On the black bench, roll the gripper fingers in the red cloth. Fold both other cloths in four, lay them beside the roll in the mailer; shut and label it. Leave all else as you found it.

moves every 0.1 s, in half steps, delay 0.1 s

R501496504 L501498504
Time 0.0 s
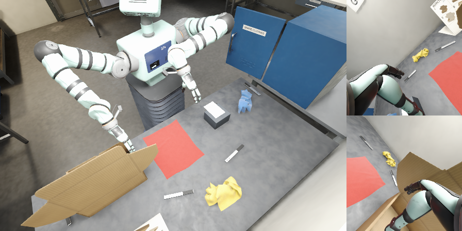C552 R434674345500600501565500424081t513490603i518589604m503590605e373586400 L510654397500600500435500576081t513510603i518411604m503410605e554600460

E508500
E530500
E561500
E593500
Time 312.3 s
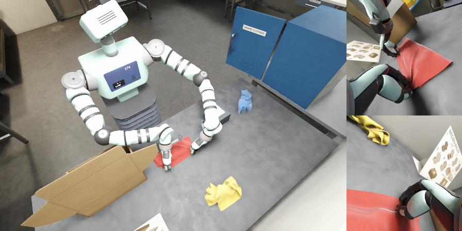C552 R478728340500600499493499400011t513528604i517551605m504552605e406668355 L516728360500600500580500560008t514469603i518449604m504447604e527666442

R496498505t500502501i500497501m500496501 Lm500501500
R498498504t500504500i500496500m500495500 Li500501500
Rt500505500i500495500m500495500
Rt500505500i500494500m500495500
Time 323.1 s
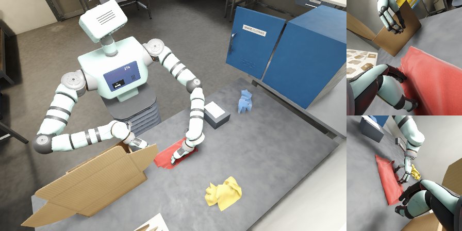C552 R447710354508600496591491460012t513527605i518552606m503551605e356649337 L491728347500600500585500553051t513492605i518430605m504428605e517666428

Lt501492499i500506500m500505500
Lt500495499m500505500
hold
Lt500499500m500503500
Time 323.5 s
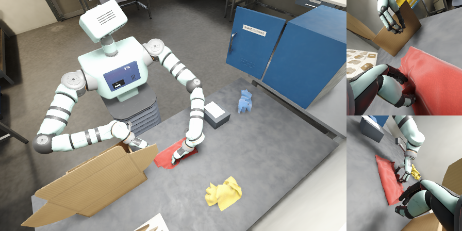C552 R447710354508600496591491460012t513527605i518552606m503551605e356649337 L491728347500600500585500553034t513482604i518437605m504433605e517666428

Lt500501500
Lt500503501i500499500m500502500
Lm500502500
Lt500500501i500502500m500502500
Lt500498500i500502500m499500500
Lt500494499i500505500m500501500
Lt500490498i500506499m500503500
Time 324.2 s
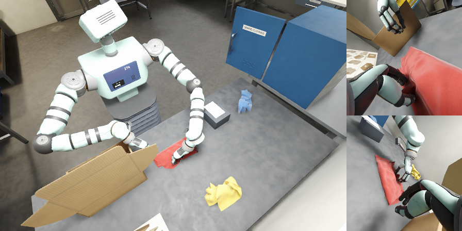C552 R447710354508600496591491460012t513527605i518552606m503551605e356649337 L491728347500600500585500553032t513482605i518439605m503437605e517666428

hold
Lt500493499i500505499m500504500
Lt500496499
Lt500497500i500503500m500503500
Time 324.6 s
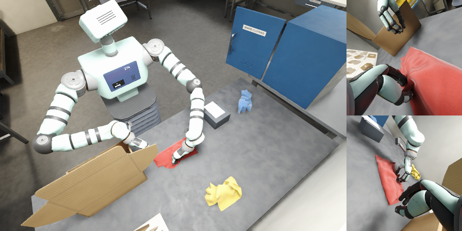C552 R447710354508600496591491460012t513527605i518552606m503551605e356649337 L491728347500600500585500553018t513473603i518445604m503440605e517666428

Lt500497500i500503500
Lt500497500m500502500
Lt500497500i500503500m500503500
Lt500497500m500503500
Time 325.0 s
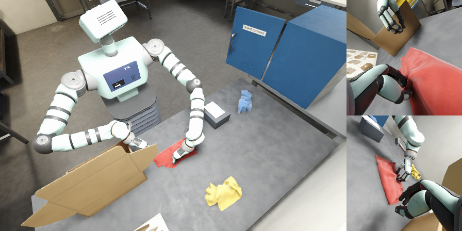C552 R447710354508600496591491460012t513527605i518552606m503551605e356649337 L491728347500600500585500553012t513470603i518448604m503443604e517666428

Lt500497499i500503499m500503500
Lt500497499i500503499m500503500
Lt500497499
hold
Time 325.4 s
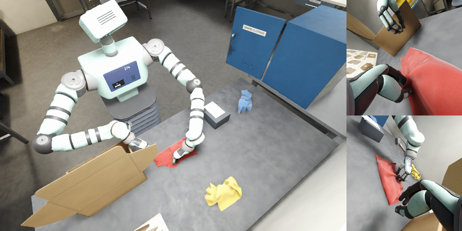C552 R447710354508600496591491460012t513527605i518552606m503551605e356649337 L491728347500600500585500553004t513466602i518451603m504447604e517666428

Li500501500m500501500
Li500502500
Lm500501500
Lt500498500
Lm500501500
hold
Li499502500m500501500
Lt500498499m500502500
Li500503499
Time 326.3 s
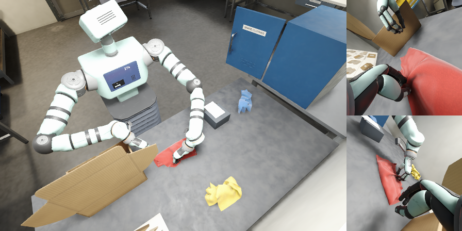C552 R447710354508600496591491460012t513527605i518552606m503551605e356649337 L491728347500600500585500553001t513465602i517452604m504449604e517666428

Lt500497499i500503499
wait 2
L500494503
L500488503
L500480500
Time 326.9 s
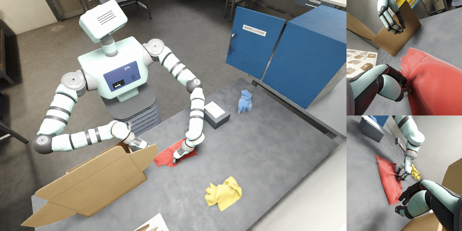C552 R447710354508600496591491460012t513527605i518552606m503551605e356649337 L491727347500600500585500553001t513465602i517453604m504450604e517666428

L502472499
L502470499t500498500
L500470500
L500468503497500500500
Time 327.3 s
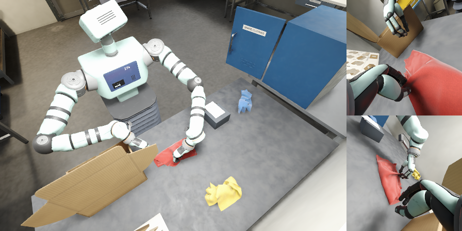C552 R447710354508600496591491460012t513527605i518552606m503551605e356649337 L492721347500600500585500553001t513465603i517453604m504450604e519663428

L500468503495500496500e515480506
L498470507490500493500m500501500
L494470509486500491500
L494470512483500491500
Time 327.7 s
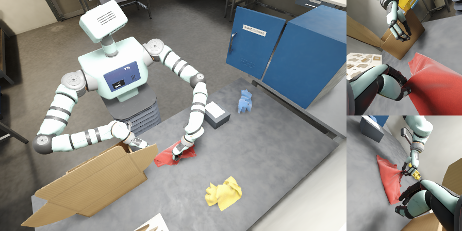C552 R447710354508600496591491460012t513527605i518552606m503551605e356649337 L492716347504600494585500553000t513465603i517453604m504451604e522660430

L494472512483500491500t501497499
L496480508488500494500
L496486505494500495500
hold
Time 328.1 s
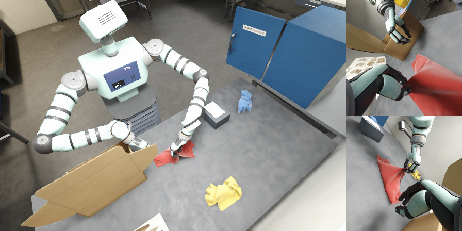C552 R447710354508600496591491460012t513527605i518552606m503551605e356649337 L491711349511598483584500554000t513464603i517452604m504451604e527657436

hold
hold
hold
L501496502
L502496499
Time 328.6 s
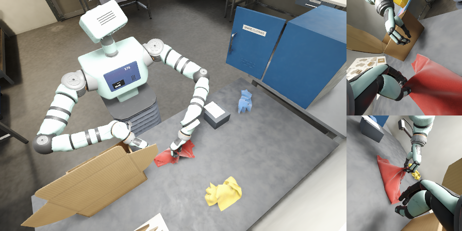C552 R447710354508600496591491460012t513527605i518552606m503551605e356649337 L491711348511598483584500554000t513464603i517452604m504451604e527657436

L504496495
L505496494
L504496492
L506496491
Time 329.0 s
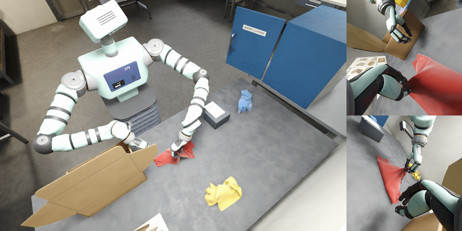C552 R447710354508600496591491460012t513527605i518552606m503551605e356649337 L492711347511598483584500553000t513464603i517452604m504451604e526657434

L506496491
L506496491
L507496492
L507496492
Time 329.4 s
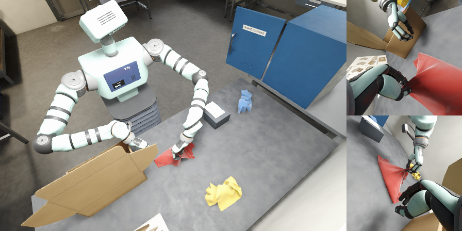C552 R447710354508600496591491460012t513527605i518552606m503551605e356649337 L494710344511598483584500553000t513464603i517452604m504451604e525657433

L504496495
L500496497
hold
hold
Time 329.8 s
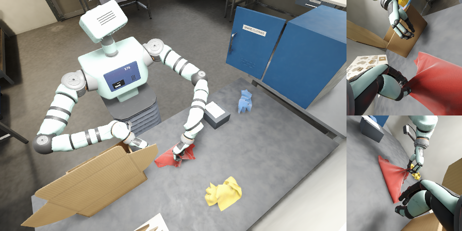C552 R447710354508600496591491460012t513527605i518552606m503551605e356649337 L494710343511598483585500553000t513464603i517452604m504451604e524657432

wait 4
L501498502
L504498499497500500500
L505496496
L508496494497500500500
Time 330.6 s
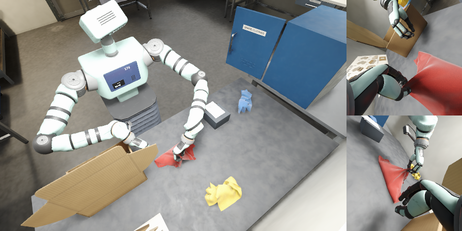C552 R447710354508600496591491460012t513527605i518552606m503551605e356649337 L495711342511598482584500554000t513464603i517452604m504451604e524658432

L510496493496500498500
L510496493498500497500
L508496494498500497500
L508496494496500498500
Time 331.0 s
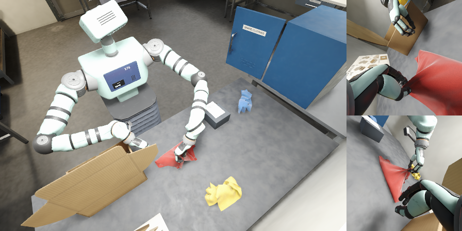C552 R447710354508600496591491460012t513527605i518552606m503551605e356649337 L497710340513597480585500553000t513464603i517452604m504451604e523658431

L506496495496500498500
hold
L501496502
hold
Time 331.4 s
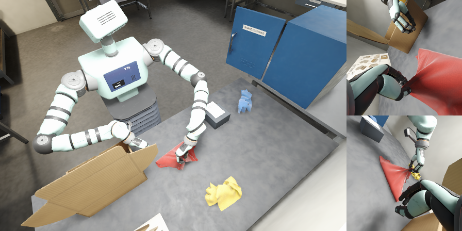C552 R447710354508600496591491460012t513527605i518552606m503551605e356649337 L498710339514597478585500553000t513464603i517452604m504451604e523658431

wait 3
L497496500
L498496497
L496498495
L494498492
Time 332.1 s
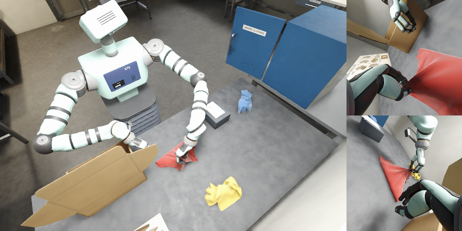C552 R447710354508600496591491460012t513527605i518552606m503551605e356649337 L498710338514597478585500553000t513464603i517452604m504451604e522658430

L493496490
L493496490
L491496492
L494496492
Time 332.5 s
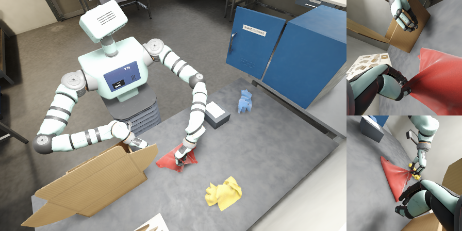C552 R447710354508600496591491460012t513527605i518552606m503551605e356649337 L497710336514597478585500553000t513464603i517452604m504451604e520658427

L495496494
L495496496
hold
hold
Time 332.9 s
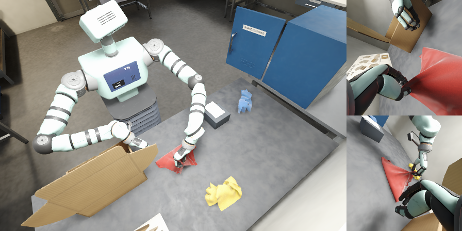C552 R447710354508600496591491460012t513527605i518552606m503551605e356649337 L496710334514597478585500553000t513464603i517452604m504451604e519658426

hold
hold
hold
L501496502
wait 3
L500500503
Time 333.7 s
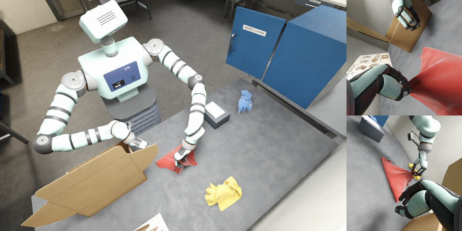C552 R447710354508600496591491460012t513527605i518552606m503551605e356649337 L496710334514597478585500553000t513464603i517452604m504451604e519658426

L501504502
L503510500501500502500
L503516500
L503518500503500500500
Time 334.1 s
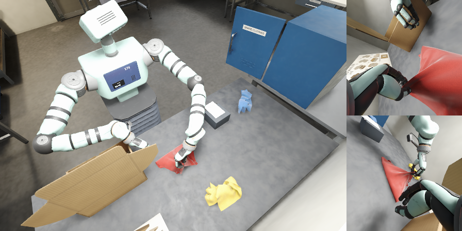C552 R447710354508600496591491460012t513527605i518552606m503551605e356649337 L497712334513597479585500553000t513464603i517452604m504451604e518659425

L504520499
L504520499501500502500
L503520500501500502500
L504518502503500500500
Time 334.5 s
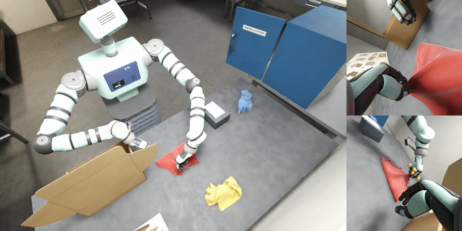C552 R447710354508600496591491460012t513527605i518552606m503551605e356649337 L498718333512597481585500553000t513464603i517452604m504451604e515662424

L503518500503500500500
L503520500504500502500
L501520502
L500518503501500502500
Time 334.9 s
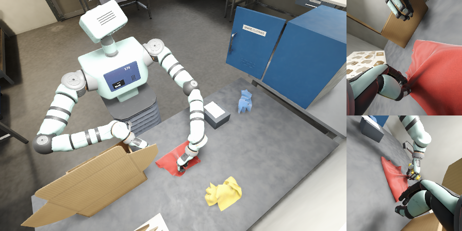C552 R447710354508600496591491460012t513527605i518552606m503551605e356649337 L498723333511598483585500553000t513464603i517452604m504451604e511665421

L500516503504500502500
L501512504
L500506503
hold
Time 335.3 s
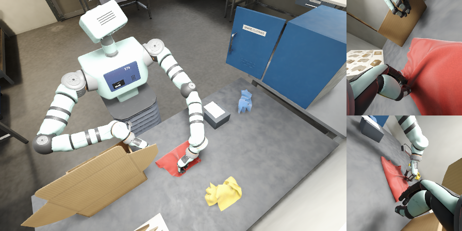C552 R447710354508600496591491460012t513527605i518552606m503551605e356649337 L498727333510598485585500553000t513464603i517452604m504451604e509666420

hold
hold
L501500504t501491496i500508497m500503499
L501504504t503481491i499514494m500506497
L498502504t503477487i499517492m500507496
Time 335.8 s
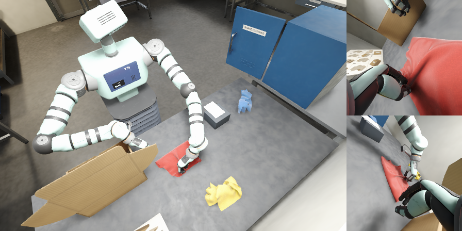C552 R447710354508600496591491460012t513527605i518552606m503551605e356649337 L499728333510598485585500553000t513464603i518453604m504452604e508666420

Lt503477488m500506497
Lt503485492i500512495m500503498
Lt501499499i501502499m500497501
Lt500510502i501495501m500494502
Lt500512502i501493501m500493502
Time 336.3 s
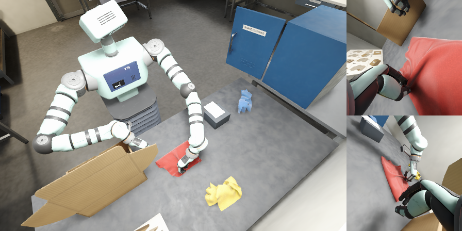C552 R447710354508600496591491460012t513527605i518552606m503551605e356649337 L499728333510598485585500553000t513465602i517453604m503452603e508666420

Lt500512503i500492502
Lt500506501i500492502
Lt500502500i500493501
Lt500502499i500492501m500498500
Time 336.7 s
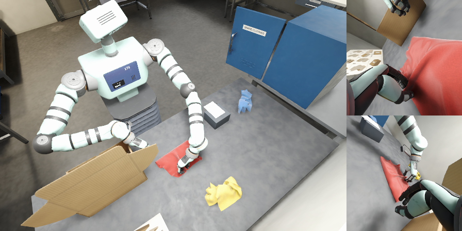C552 R447710354508600496591491460012t513527605i518552606m503551605e356649337 L499727333510598485585500553016t513476605i517448605m503446605e508666420

Lt500503500i500490501m500497500
Li500490501
hold
L500500503500500500500t500503500i501491501m500497500
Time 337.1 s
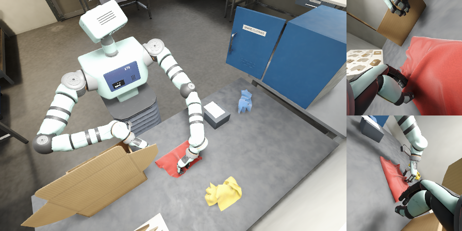C552 R447710354508600496591491460012t513527605i518552606m503551605e356649337 L499727333510598485585500553023t512478605i517442605m503443605e508666420

Lt500503500i501492501
hold
hold
Lt500503500i501494500m500497500
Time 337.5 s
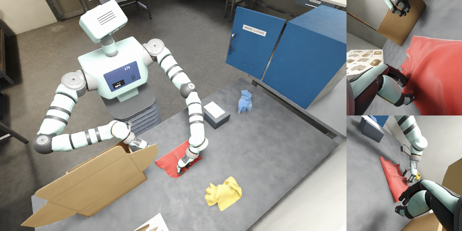C552 R447710354508600496591491460012t513527605i518552606m503551605e356649337 L499727333509598485585500553029t512481605i518437606m503441605e508666420

Lt500504500i501493500m500496500
hold
Li500495500
Lt500503500i500495500m500497500
Lt500503500i500494500m500497500
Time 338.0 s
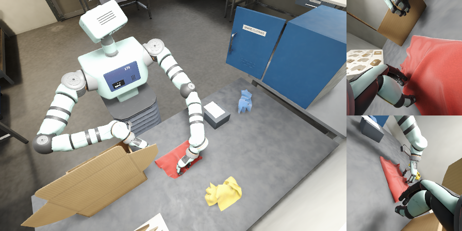C552 R447710354508600496591491460012t513527605i518552606m503551605e356649337 L499727333509598485585500553037t512485605i518433605m503437605e508666420

Li500495500
Li500497500
Lt501504500i500496500m501497500
Li500496500m501496500
hold
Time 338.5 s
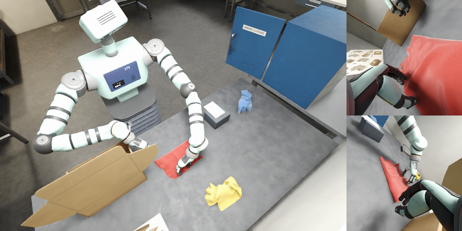C552 R447710354508600496591491460012t513527605i518552606m503551605e356649337 L499727333509598485585500553046t513489605i518429605m504432605e508666420

Lt500502500
Lt500503500i500496500m500497500
Lt500504500i500495500
hold
hold
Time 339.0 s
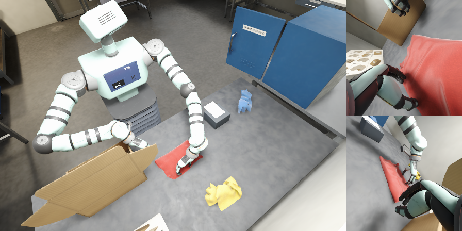C552 R447710354508600496591491460012t513527605i518552606m503551605e356649337 L499728333509598485585500553053t513492605i517425605m504429605e508666420

Lt500504500i500496500m500497500
Lt500505500m500496500
Lt500503500i501496500
Li501498500
Lt500503500i501496500m500496500
hold
